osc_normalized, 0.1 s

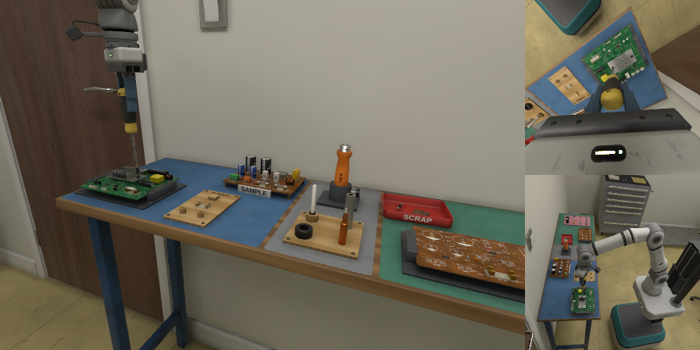R 596 30 210, -1 0 -100, 55 84 0, 33. Base. Camera 11 -457 294, 91 26 -33, 28 -96 2

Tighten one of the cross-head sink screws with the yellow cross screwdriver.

[0.000, 0.000, 0.000, 0.001, -0.001, 0.348, 0.57, 0.000, 0.000, 0.000]
